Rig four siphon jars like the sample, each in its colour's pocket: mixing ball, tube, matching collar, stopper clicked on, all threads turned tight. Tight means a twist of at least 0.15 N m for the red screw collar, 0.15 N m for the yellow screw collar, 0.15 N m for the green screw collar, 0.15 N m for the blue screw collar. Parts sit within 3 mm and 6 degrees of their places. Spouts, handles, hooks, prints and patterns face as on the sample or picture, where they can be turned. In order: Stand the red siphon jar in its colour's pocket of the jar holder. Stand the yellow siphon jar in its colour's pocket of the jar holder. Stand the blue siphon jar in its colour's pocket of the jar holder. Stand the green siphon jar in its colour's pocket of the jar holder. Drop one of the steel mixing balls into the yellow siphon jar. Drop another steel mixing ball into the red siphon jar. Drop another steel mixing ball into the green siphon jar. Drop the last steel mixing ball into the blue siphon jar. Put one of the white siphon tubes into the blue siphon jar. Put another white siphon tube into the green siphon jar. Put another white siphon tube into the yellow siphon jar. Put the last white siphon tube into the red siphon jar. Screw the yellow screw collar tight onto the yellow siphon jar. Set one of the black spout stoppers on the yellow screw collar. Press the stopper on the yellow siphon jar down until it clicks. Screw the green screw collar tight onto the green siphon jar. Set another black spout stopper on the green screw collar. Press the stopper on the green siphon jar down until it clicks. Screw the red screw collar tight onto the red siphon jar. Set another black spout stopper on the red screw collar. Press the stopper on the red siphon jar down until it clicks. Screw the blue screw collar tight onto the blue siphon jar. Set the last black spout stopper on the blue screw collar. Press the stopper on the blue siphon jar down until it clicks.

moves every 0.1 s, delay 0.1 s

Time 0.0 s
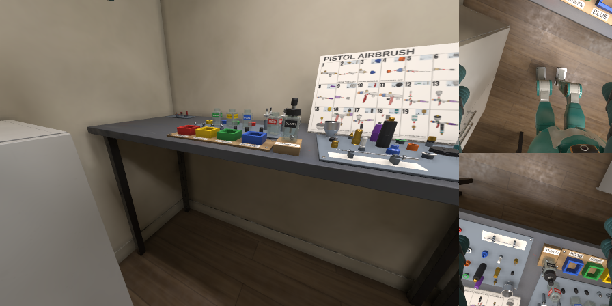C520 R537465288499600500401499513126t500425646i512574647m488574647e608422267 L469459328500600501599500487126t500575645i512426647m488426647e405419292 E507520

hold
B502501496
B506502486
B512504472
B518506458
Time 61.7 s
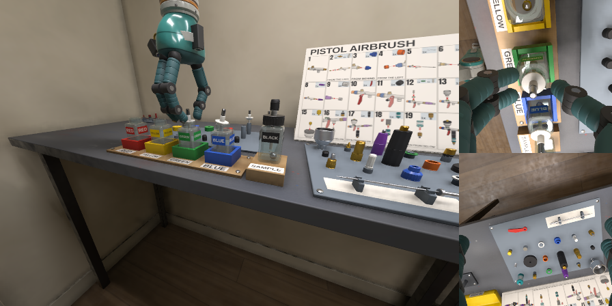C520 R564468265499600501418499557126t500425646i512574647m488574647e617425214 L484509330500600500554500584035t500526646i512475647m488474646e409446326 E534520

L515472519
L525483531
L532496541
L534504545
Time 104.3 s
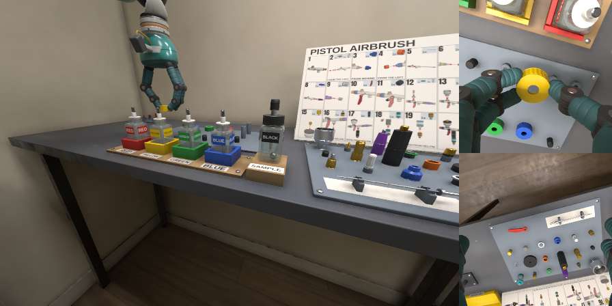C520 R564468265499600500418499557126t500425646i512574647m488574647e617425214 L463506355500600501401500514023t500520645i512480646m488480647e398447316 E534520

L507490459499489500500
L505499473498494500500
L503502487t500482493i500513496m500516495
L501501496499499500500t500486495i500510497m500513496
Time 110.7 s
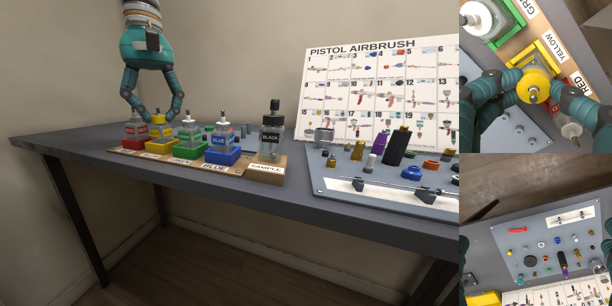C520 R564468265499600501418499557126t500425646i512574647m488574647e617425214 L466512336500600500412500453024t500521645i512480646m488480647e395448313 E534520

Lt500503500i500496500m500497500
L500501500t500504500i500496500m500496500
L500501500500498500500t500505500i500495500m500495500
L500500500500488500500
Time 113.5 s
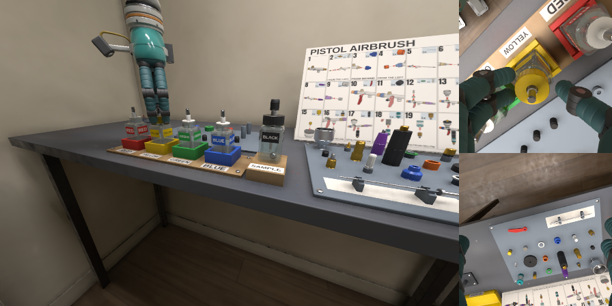C520 R564468265499600501418499557126t500425646i512574647m488574647e617425214 L466512337500600500451500587038t500528645i512473646m488473647e396446313 E534520

L500500500501472500500
L499501500500486500500
L500500500500495500500
hold
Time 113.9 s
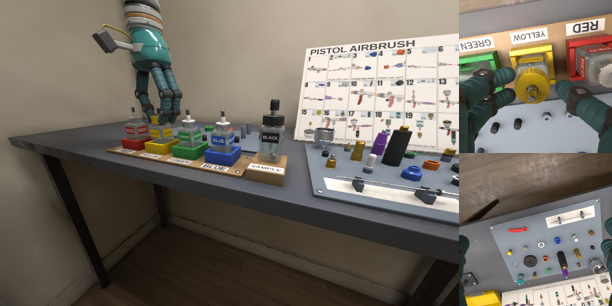C520 R564468265499600501418499557126t500425646i512574647m488574647e617425214 L466512337500600500417500556038t500528645i512473646m488473647e395447313 E534520

L500500500
Lt500496500i500503500m500504500
L500500500500500500500t500495500i500504500m500505500
L500500500500498500500i500504500m500505500
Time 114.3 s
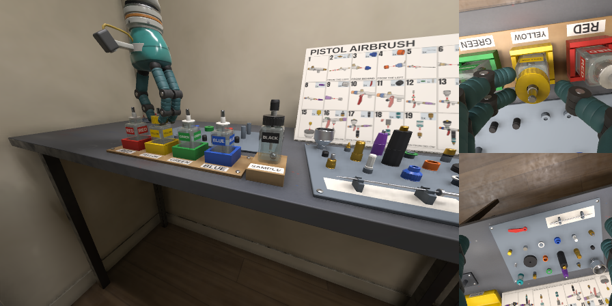C520 R564468265499600501418499557126t500425646i512574647m488574647e617425214 L466512337500600500416500555035t500526645i512474646m488475647e395447313 E534520

Lt500495500i500504500m500505500
Lt500496500i500504500m500505500
L500500500500501500500t500495500i500504500m500505500
L500500500500504500500t500496499i500502500m500503499
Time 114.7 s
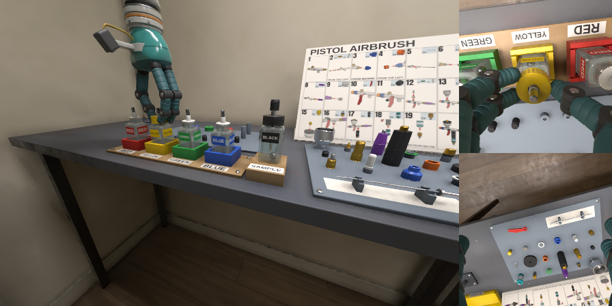C520 R564468265499600501418499557126t500425646i512574647m488574647e617425214 L466512337500600500415500553026t500522646i512478646m488479647e395447313 E534520

L500500500500512500500t500488496i500508498m500509497
L500500500500521500500t500481492i500514495m500515494
L501500500500537500500t500480491i500516494m500517494
L501500501500551500500t500479491i500517494m500518493
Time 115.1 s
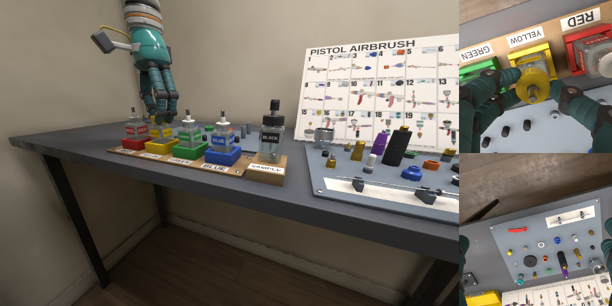C520 R564468265499600501418499557126t500425646i512574647m488574647e617425214 L466512337500600500432500573023t500520645i512479646m488480647e395447313 E534520

L501500501500556500500
L501500500499558500500
L501500500499559500500
L501500499500559499500
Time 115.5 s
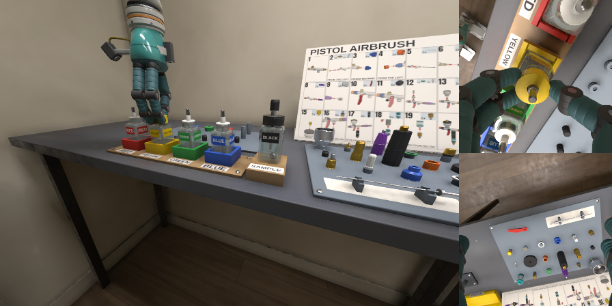C520 R564468265499600501418499557126t500425646i512574647m488574647e617425214 L467512337499600500510500599023t500519645i512479646m488480646e396447314 E534520

L501500499500558499500
L500500499500558500500
L500500499500558500500
L500500499500558500500e499503501
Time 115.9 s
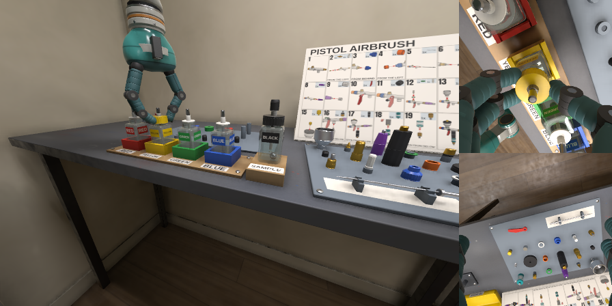C520 R564468265499600501418499557126t500425646i512574647m488574647e617425214 L467512337500600500584500554023t500519645i512479646m488480646e396447314 E534520

L500500499500558499500
L500500499500559499500
L499500499499559500500
L499500499499558500500
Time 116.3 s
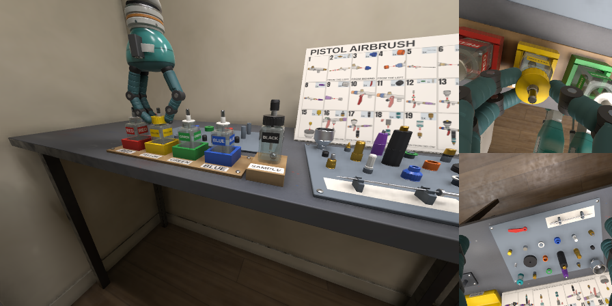C520 R564468265499600501418499557126t500425646i512574647m488574647e617425214 L467513336500600500595500469023t500519645i512479646m488480646e396447313 E534520

L499500499500558500500
L499500499500559500500
L499500500500559500500
L499500500500558499500
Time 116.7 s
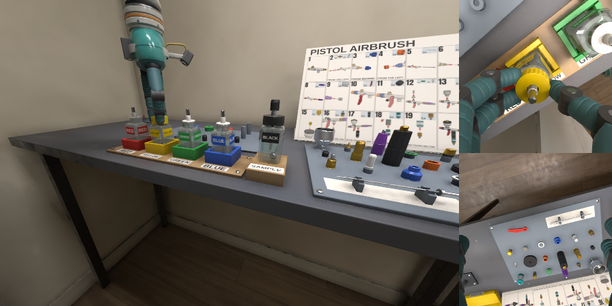C520 R564468265499600501418499557126t500425646i512574647m488574647e617425214 L467513336499600500536500407023t500519645i512479646m488480646e396447313 E534520

L499500501499558499500
L499500501499559500500e500504502
L499500501500558500500
L500500501500556499500
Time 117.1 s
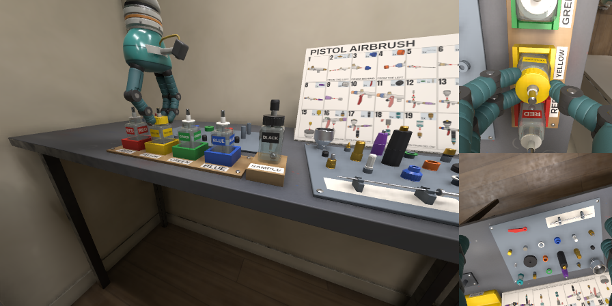C520 R564468265499600501418499557126t500425646i512574647m488574647e617425214 L466513336500600500450500413023t500519645i512479646m488480646e395447313 E534520

L499500500500544500500
L500500500500529500500
L500500500500514500500
hold
